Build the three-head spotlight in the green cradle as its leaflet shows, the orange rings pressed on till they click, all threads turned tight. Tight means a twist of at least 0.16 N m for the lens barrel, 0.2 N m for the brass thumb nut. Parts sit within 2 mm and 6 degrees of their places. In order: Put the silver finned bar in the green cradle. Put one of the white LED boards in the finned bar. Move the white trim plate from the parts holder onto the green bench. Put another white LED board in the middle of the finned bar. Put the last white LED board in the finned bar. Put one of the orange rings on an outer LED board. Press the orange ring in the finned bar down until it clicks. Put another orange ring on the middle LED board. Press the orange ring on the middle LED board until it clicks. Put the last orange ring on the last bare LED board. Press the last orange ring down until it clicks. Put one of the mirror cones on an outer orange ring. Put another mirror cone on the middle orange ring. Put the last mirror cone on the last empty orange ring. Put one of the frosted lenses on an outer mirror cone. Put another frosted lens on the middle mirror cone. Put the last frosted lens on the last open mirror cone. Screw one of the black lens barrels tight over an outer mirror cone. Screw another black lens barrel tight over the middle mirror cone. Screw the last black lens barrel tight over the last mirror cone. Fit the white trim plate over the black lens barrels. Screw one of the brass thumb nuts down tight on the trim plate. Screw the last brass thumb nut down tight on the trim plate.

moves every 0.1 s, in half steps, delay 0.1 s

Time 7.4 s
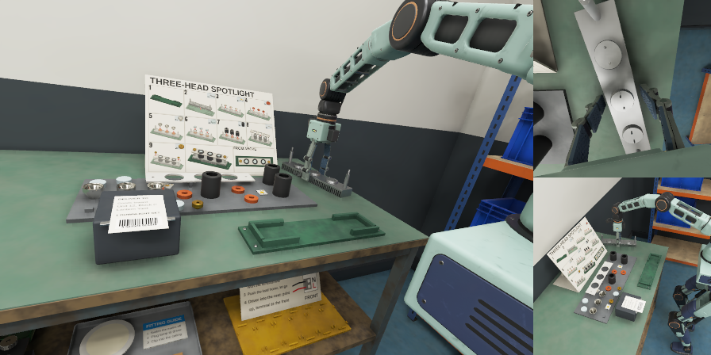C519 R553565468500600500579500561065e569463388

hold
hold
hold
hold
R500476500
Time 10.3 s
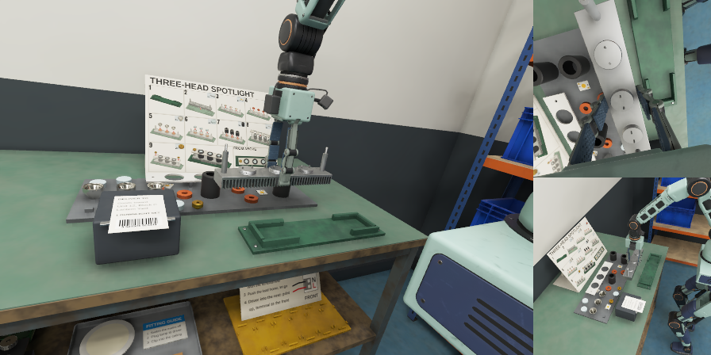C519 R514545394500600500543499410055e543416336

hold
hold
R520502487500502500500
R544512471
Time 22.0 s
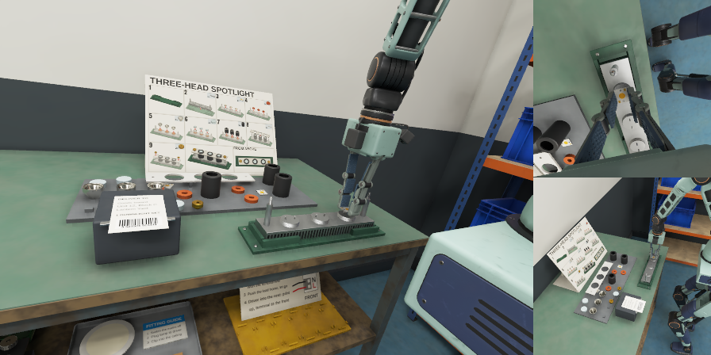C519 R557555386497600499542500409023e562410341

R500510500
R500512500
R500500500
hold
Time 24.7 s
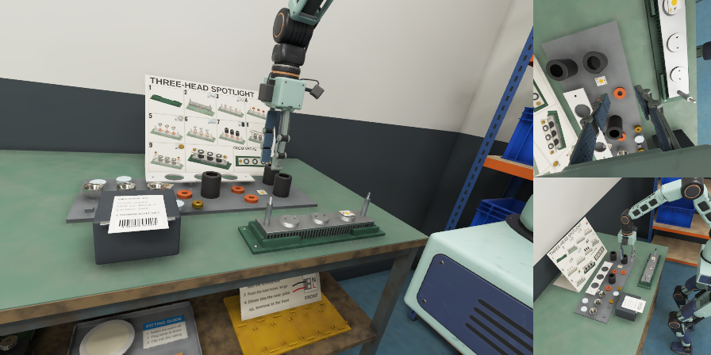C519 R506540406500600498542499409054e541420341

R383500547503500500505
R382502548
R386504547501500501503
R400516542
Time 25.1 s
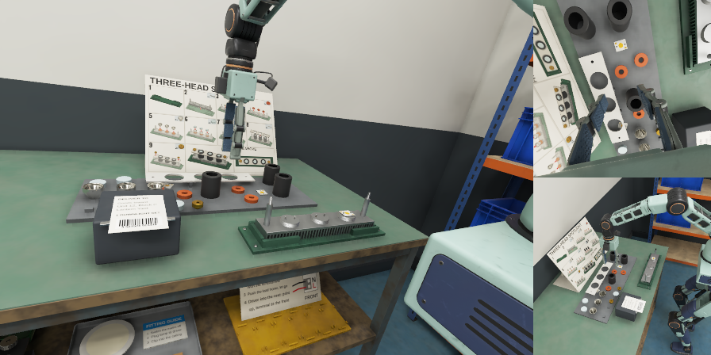C519 R481540416501600499541499409064e528436348

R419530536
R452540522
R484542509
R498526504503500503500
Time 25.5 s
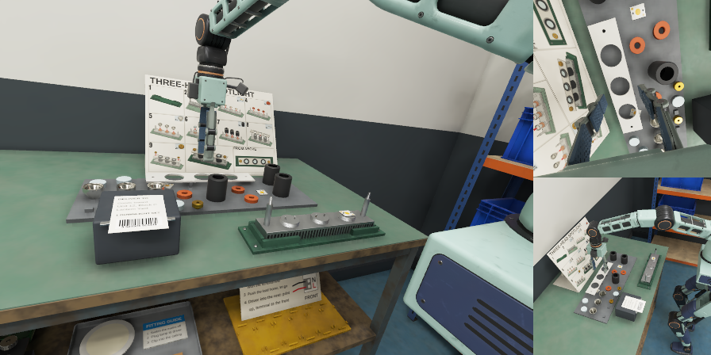C519 R466546421501600499541498409065e521456356

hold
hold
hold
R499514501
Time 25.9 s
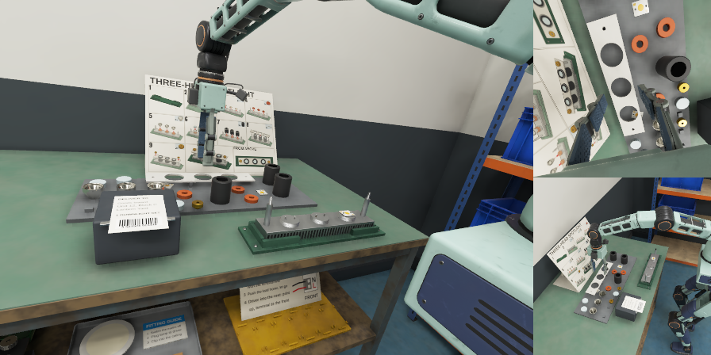C519 R466549421500600500541500409065e520457356

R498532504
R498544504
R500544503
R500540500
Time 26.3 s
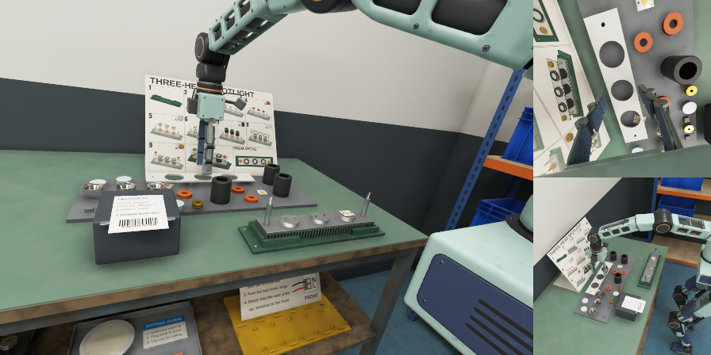C519 R466556422500600500541500409065e520460357

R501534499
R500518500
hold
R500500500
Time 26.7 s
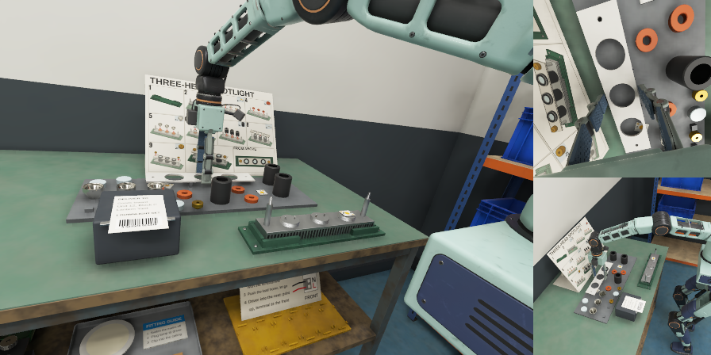C519 R466562422500600500541500409065e519464358

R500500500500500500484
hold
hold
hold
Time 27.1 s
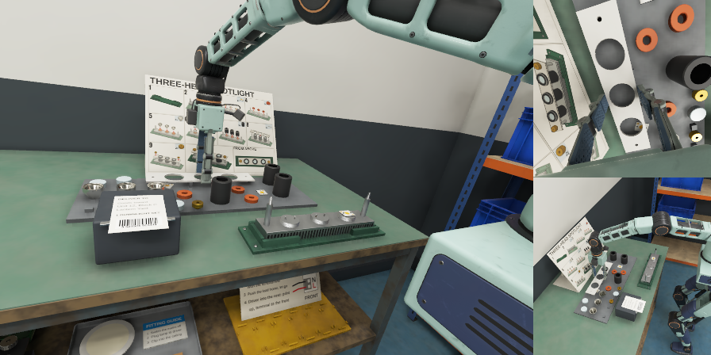C519 R466562422500600500541500409059e519464358

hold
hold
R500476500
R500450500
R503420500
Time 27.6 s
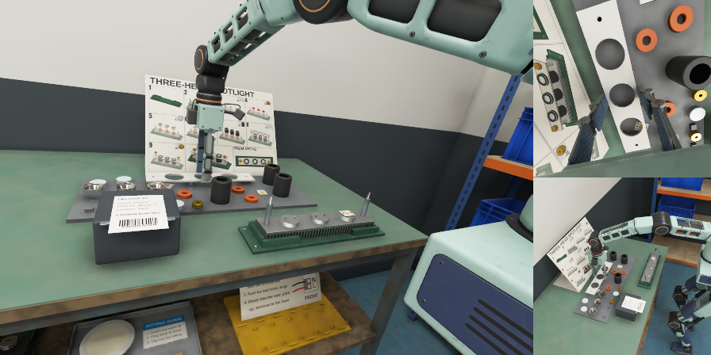C519 R466560422500600500541500409059e519463358

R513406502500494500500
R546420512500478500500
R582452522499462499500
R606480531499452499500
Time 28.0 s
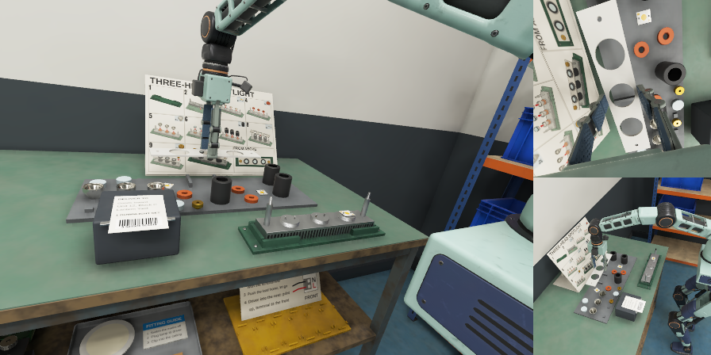C519 R470542423499600500548501413059e523451356

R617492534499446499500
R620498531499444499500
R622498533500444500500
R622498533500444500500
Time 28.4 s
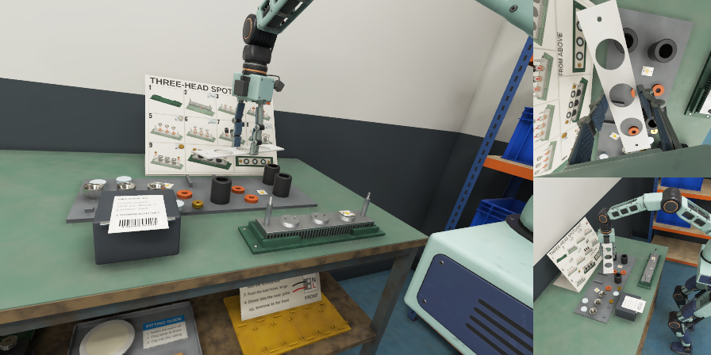C519 R492540430500600500575500434059e536439359

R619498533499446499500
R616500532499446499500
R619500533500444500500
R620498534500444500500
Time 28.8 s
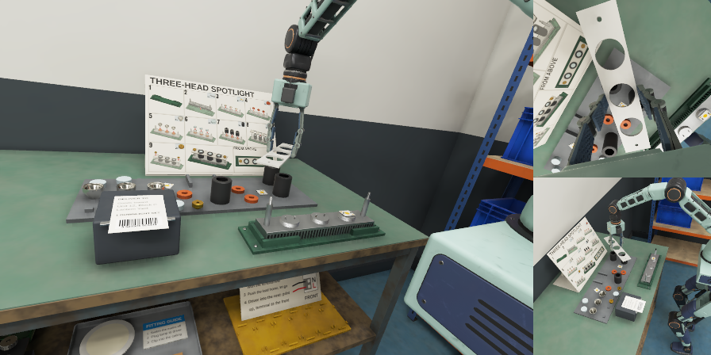C519 R521540438500600500597500476059e550432364

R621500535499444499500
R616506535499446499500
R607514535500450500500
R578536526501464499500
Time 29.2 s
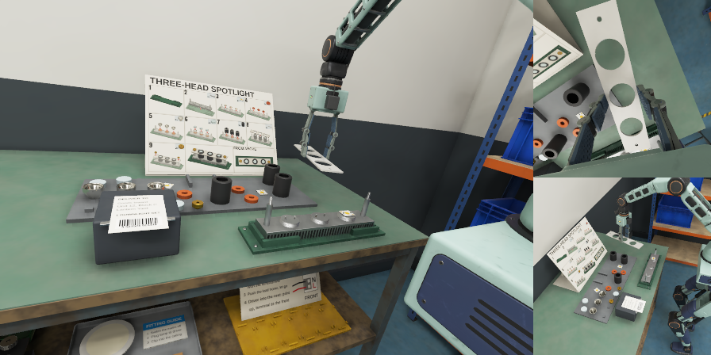C519 R548540446500600499598500519059e565431370

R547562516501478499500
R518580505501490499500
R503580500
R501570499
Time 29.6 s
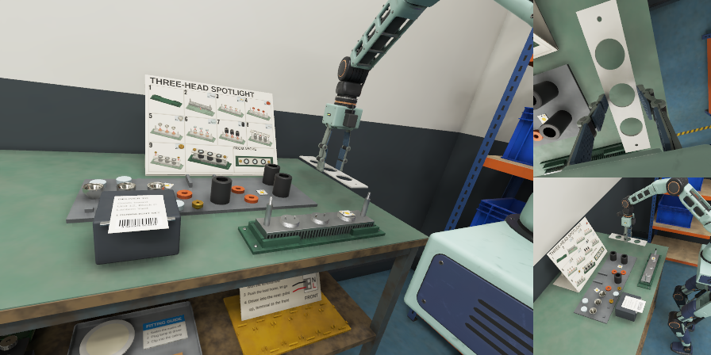C519 R560550450500600500593500537059e572437376

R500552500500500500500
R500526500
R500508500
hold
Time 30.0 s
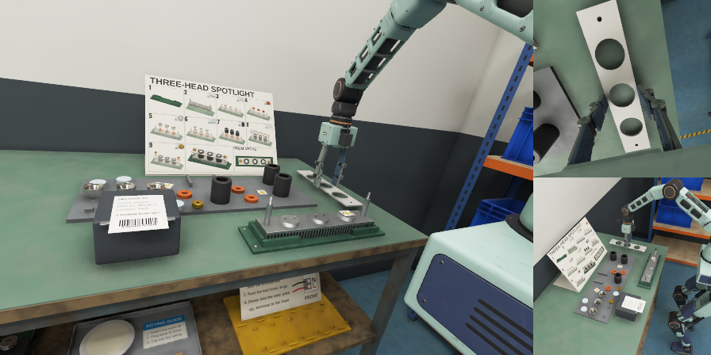C519 R560564450500600500593500538059e571443380

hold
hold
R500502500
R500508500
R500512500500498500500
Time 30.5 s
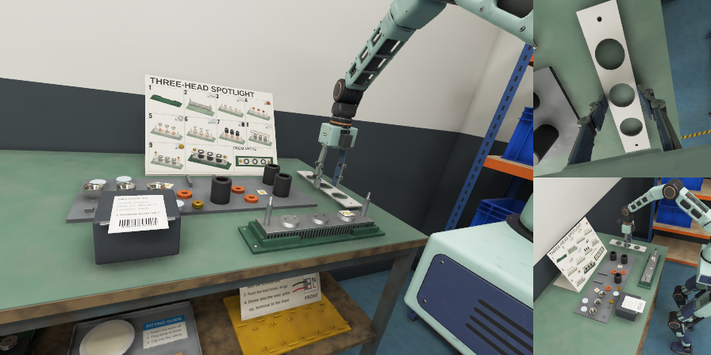C519 R560565450500600500593500537059e571444380

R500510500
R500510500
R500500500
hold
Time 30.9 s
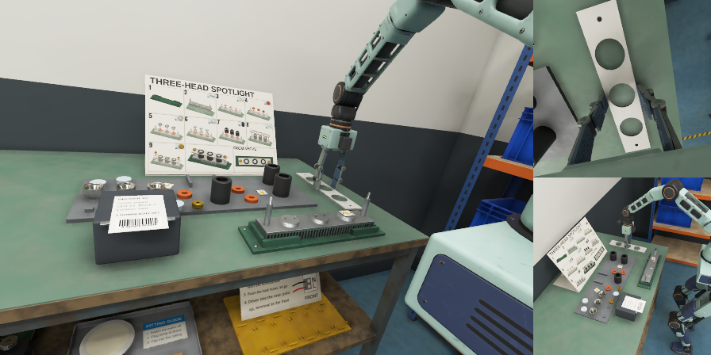C519 R560567450500600500592500538059e571445381

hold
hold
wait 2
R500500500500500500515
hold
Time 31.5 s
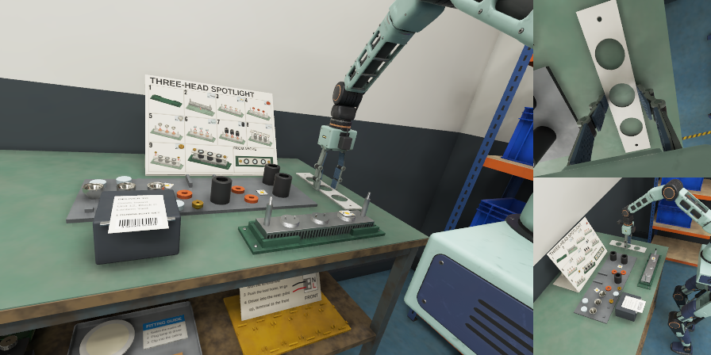C519 R560567450500600500592500538059e571445380

hold
hold
hold
hold
R500474500
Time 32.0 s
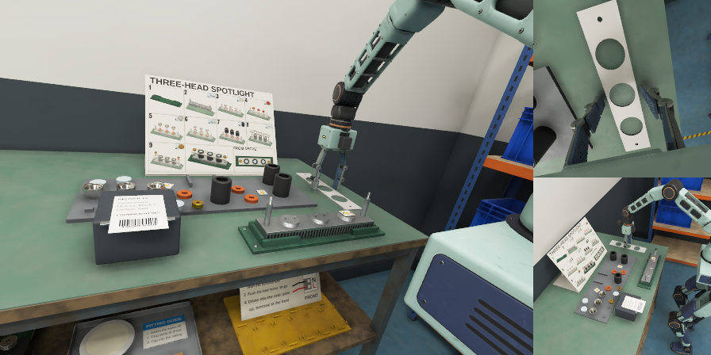C519 R560567450500600500592500538074e571445380

R500446500
R500416500
R496404498500498500497
R481406491496484498500
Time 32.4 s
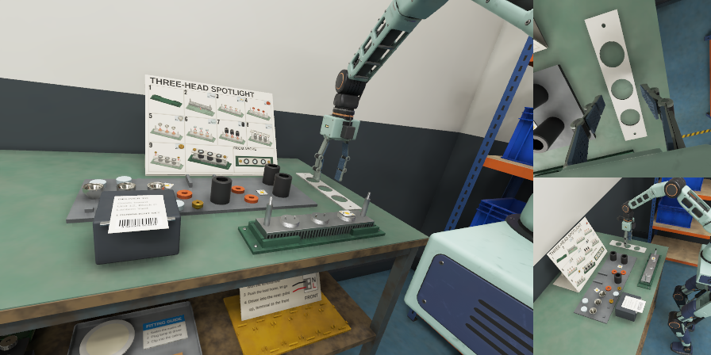C519 R560556450500600500592500538074e572439377

R463424477490466495492
R443458468486452491500
R431486460485440489495
R426500457485436487500
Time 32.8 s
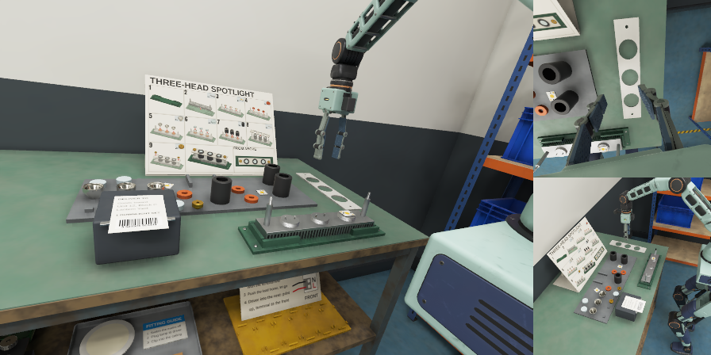C519 R554540447503600497584500554066e569432372

R426502457487436485495
R424500458489436485500
R428500460491436484495
R430500458495436483500
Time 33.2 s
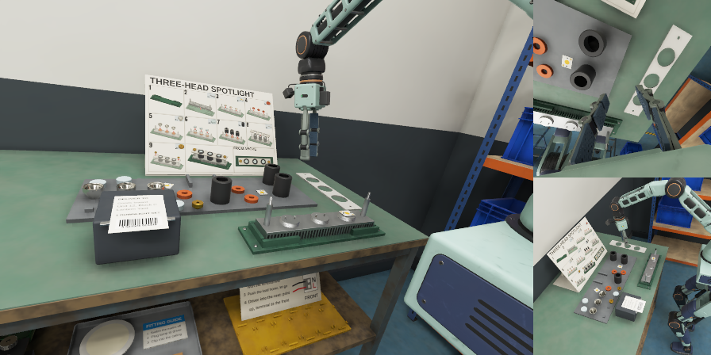C519 R538539437516598491549500587056e558435370

R427500458497436481495
R427500458498436483500
R428502460499436482496
R432510464504442483500
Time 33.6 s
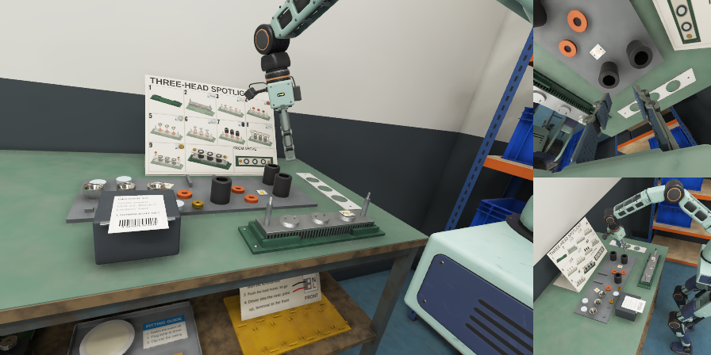C519 R520539427534594502496500600046e547435364

R439524469503448486500
R463536480503466492500
R486542491
R499528499500498500500
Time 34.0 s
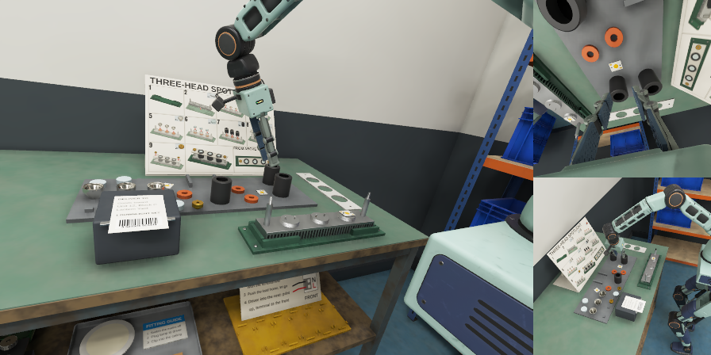C519 R508544420540590518460500591042e537436358

R500510500
hold
hold
R500516497
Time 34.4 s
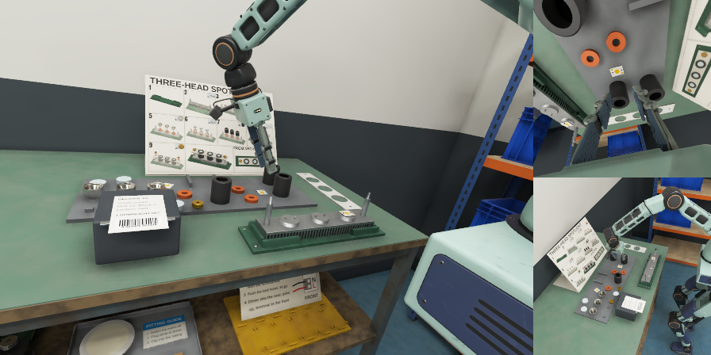C519 R508548420540590518459500591042e536438359

R499534496
R499548496
R499552499
R500546500
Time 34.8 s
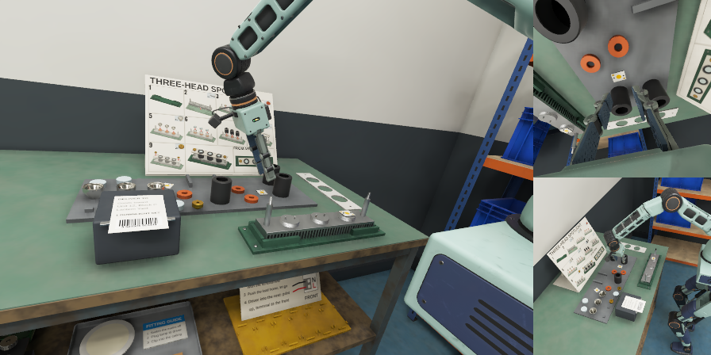C519 R508554419540590518459500591042e535441360

R501536501
R500522500
hold
hold
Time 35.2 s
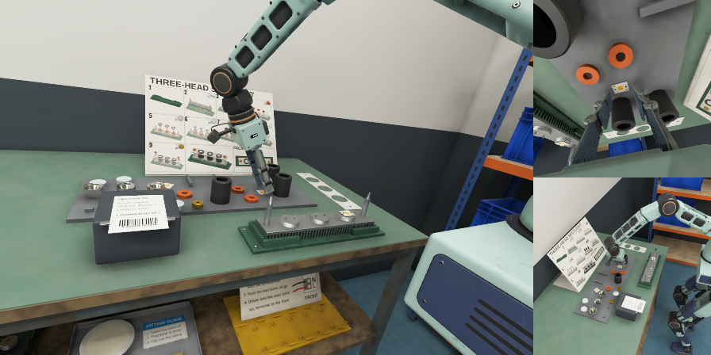C519 R508562419540590518459500591042e532445361

hold
R500502500
R500506500
R500510500
R501512499
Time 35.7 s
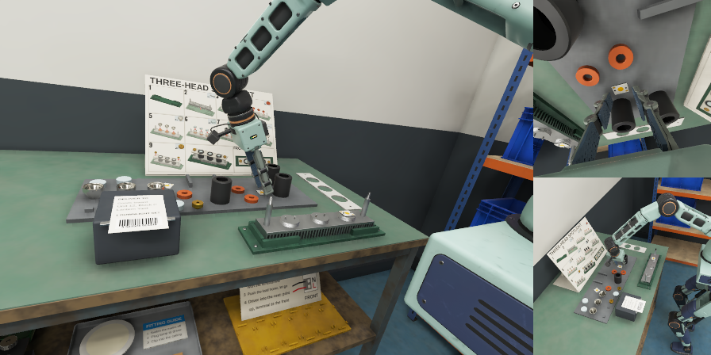C519 R508563419540590518459500591042e532446361

R501512499
R500500500
hold
hold
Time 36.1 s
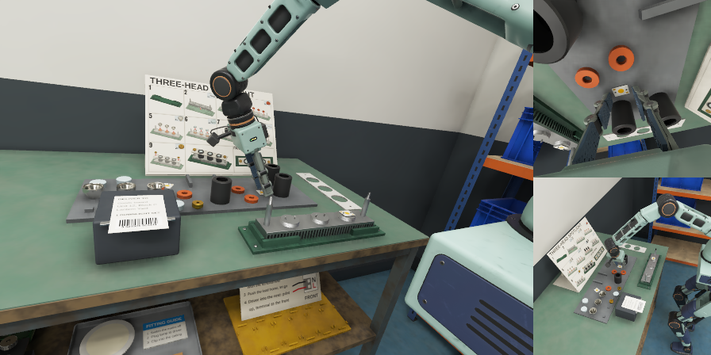C519 R508564419540590518459500591043e532446362

hold
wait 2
R500500500500500500480
hold
hold
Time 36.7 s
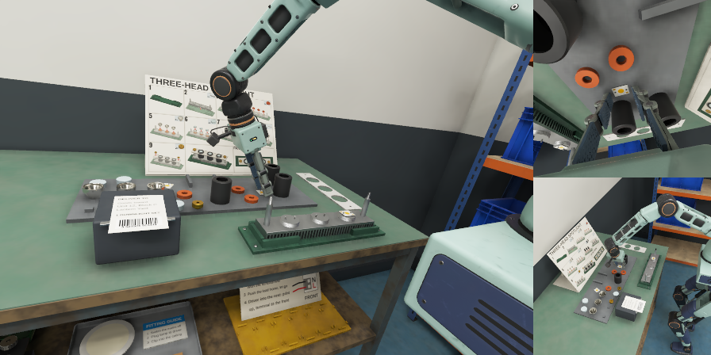C519 R508564419540590518459500591038e532446362

hold
hold
hold
R500476500
R500450500
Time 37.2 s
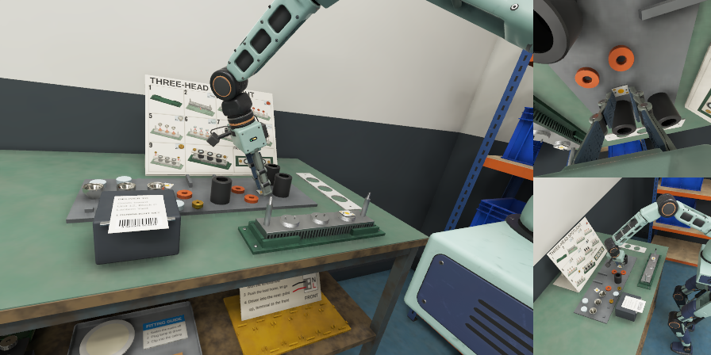C519 R508564419540590518459500591029e532446362

R501422499
R503408497499504499500
R513414485499520499500
R526432469499538499500
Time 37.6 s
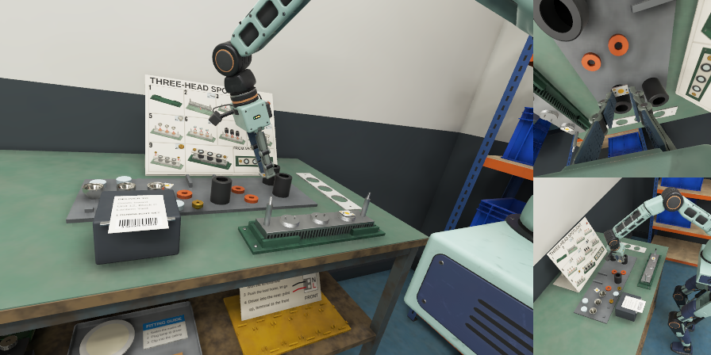C519 R508548419540590518460499591029e536438358

R536460454499552499500
R544486444499560499500
R547500441499564499500
R545502443499564499500
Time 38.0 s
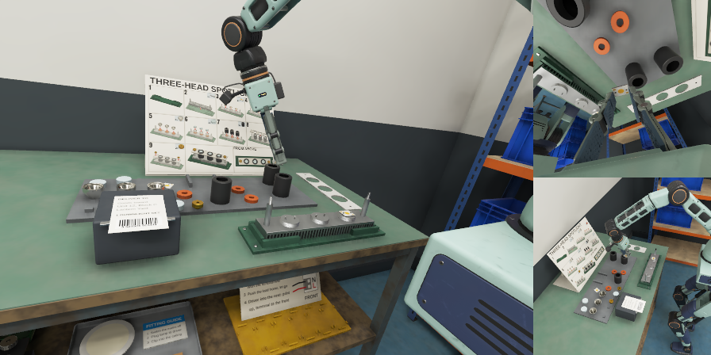C519 R515539409543590503495500600029e540431355

R545500443500564500500
R544500441500564500500
R544500441499566499500
R545500443497564500500
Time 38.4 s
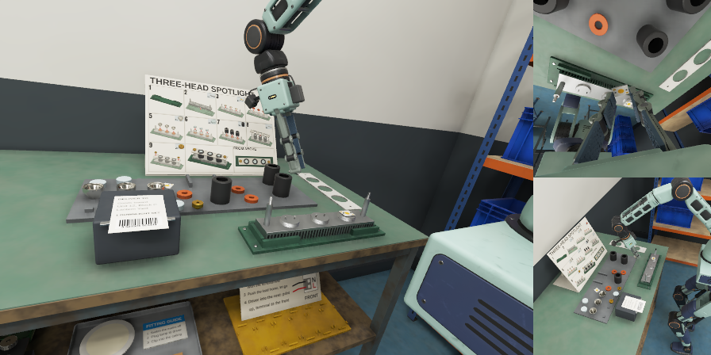C519 R525539397539590482542499591029e545426354

R544500441497564500500
R542504443500564500500
R538524449500556500500
R532542460500544500500
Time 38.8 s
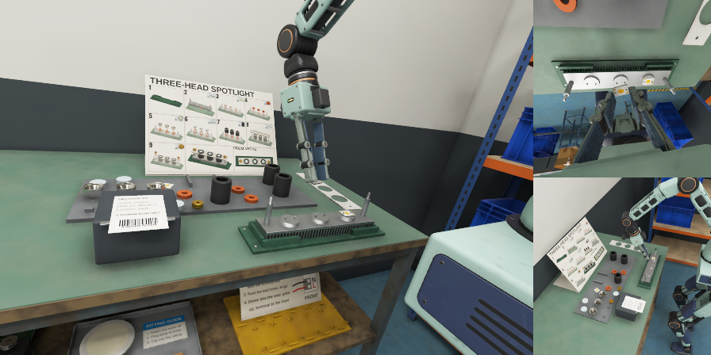C519 R535539384527590465580500560029e553420352

R518548478499526499500
R506544492
R500528497500502500500
hold
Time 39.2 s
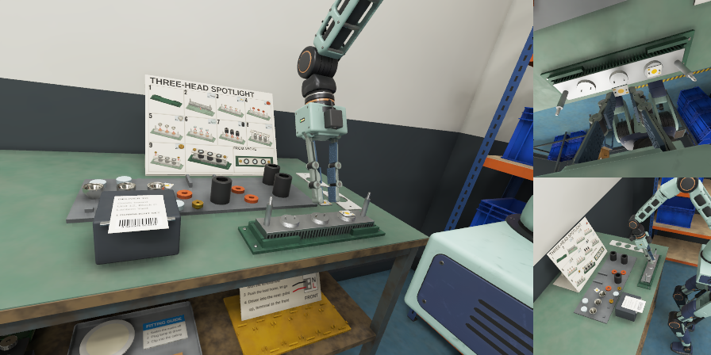C519 R539549378519590460591500542029e554421354

hold
hold
hold
R500504500
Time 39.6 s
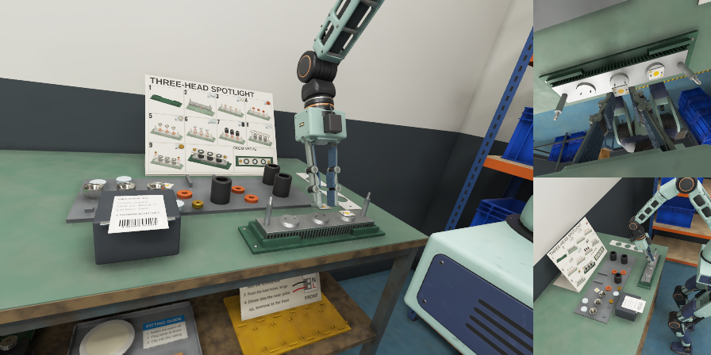C519 R539550378518590460591500541029e554422355

R500510500
R499512501
R500512503
R500510500
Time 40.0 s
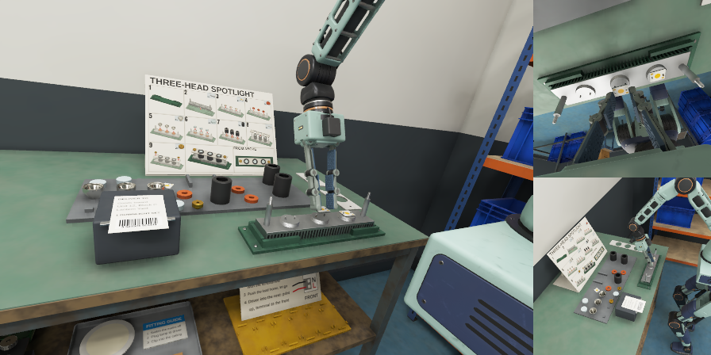C519 R539552378518590460591500541029e554423356

R501510499
R500512500
R500512500
R500512500
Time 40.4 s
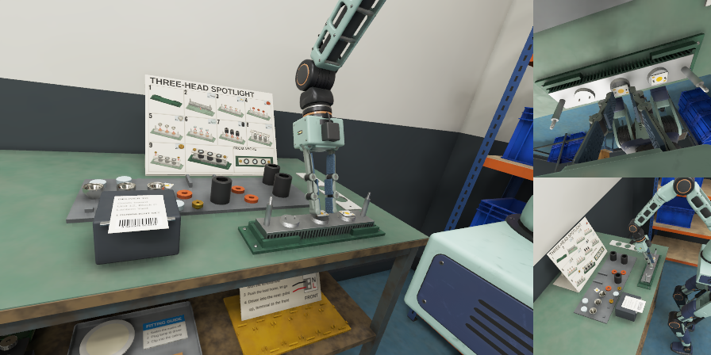C519 R539555378518590460591500541029e553424357

R500510500
R500510500
R500500500
hold
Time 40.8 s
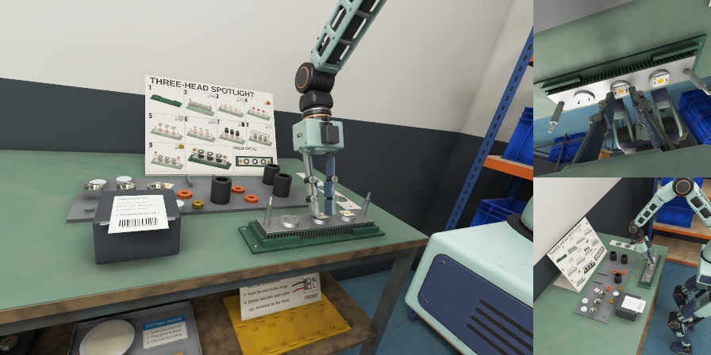C519 R539556378518590460591500541029e553425358

hold
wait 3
R500500500500500500510
R500500500500500500509
hold
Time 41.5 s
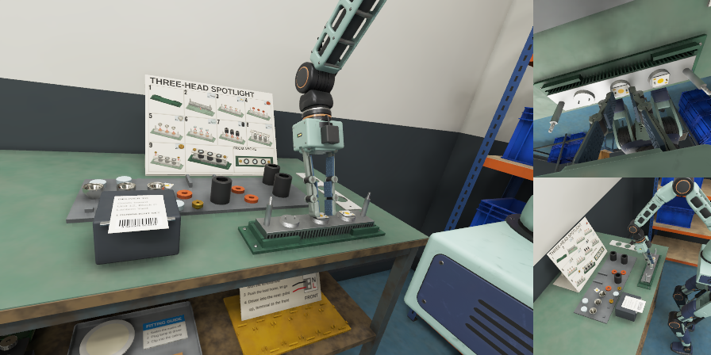C519 R539556378518590460591500541030e553425357

hold
hold
hold
R500478500
R499452501
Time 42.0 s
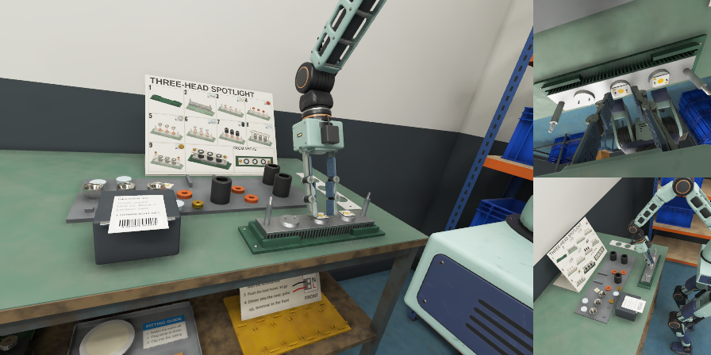C519 R539556378518590460591500541038e553425357

R486430505504502502500
R467424511508504503500
R434448520517508506500
R404478531524514511500
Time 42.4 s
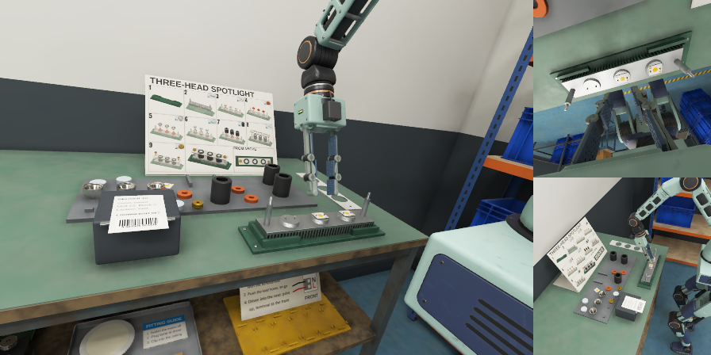C519 R537544379517591462592500540038e556417350

R385496537529516511500
R385500537531516510500
R382500537531516510500
R384502538532516509500
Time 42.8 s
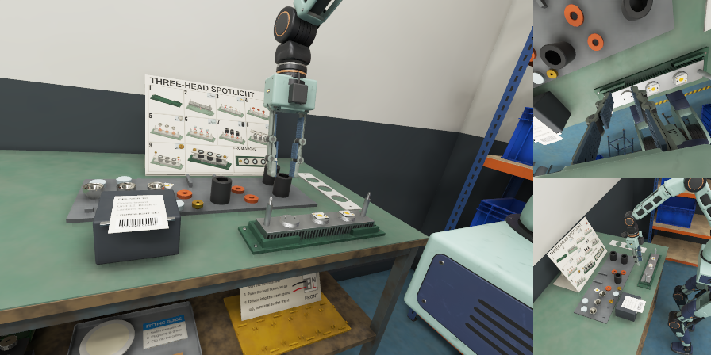C519 R513539387506598481596500530038e551416345

R384502538532516509500
R384500538534516507500
R382500540535516506500
R382502540535516506497
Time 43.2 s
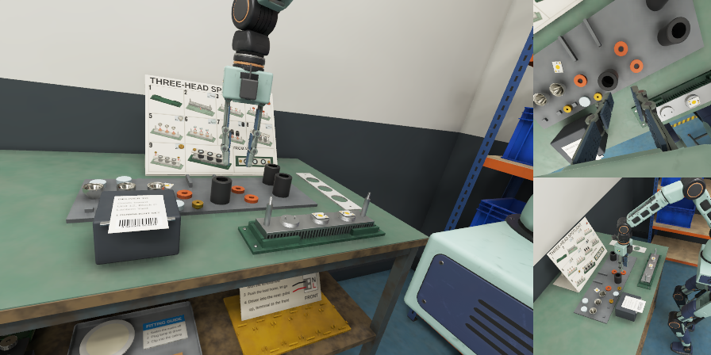C519 R487539395500600504598499518038e539420340

R384502538535516506497
R386502539534516504500
R389510536532514503500
R401524534531512501500
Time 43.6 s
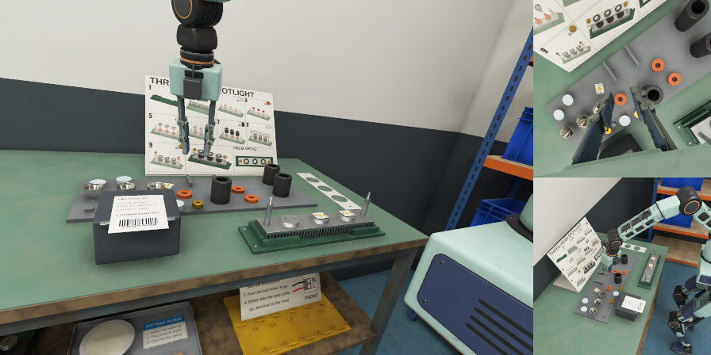C519 R462539402499596528600500505035e523431333

R432548524523508501500
R465566513513504502500
R488566505507502502500
R497554503
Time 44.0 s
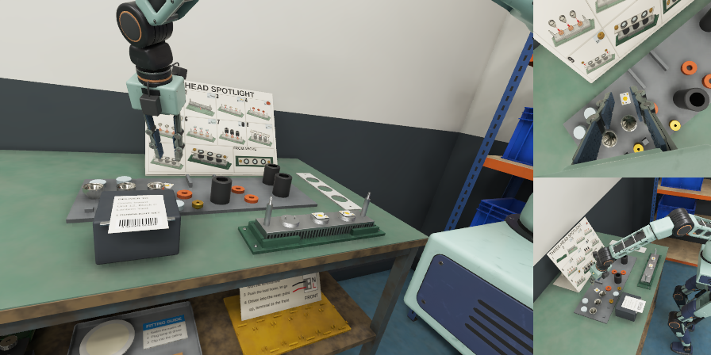C519 R447546407501591542600500498035e510448330

R501530501
hold
hold
hold
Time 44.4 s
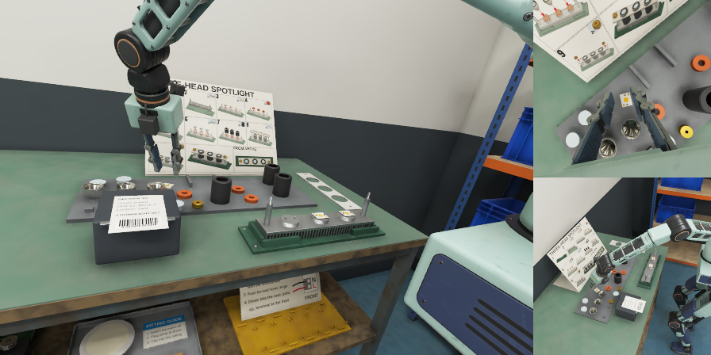C519 R446555407501590544600500498035e508452330

R501516499
R504530496499502499500
R502538496
R500532497
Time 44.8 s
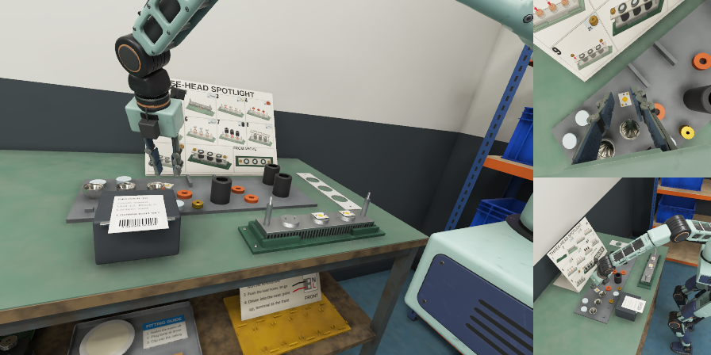C519 R446557407501590544600500497035e507454330

R500518500
hold
R500500500
hold
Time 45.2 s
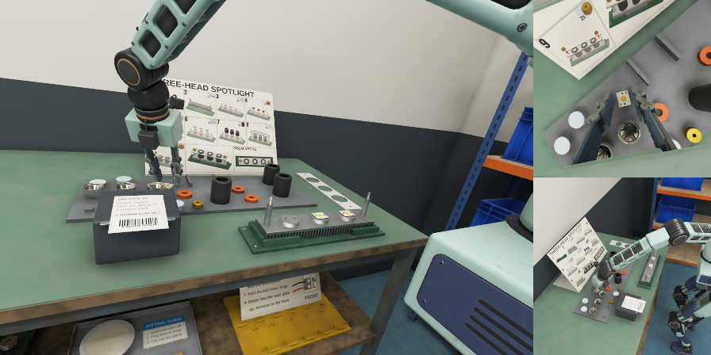C519 R446563407502590544600500497035e506457330

hold
R500504500
R500510500
R500512500
R500510500
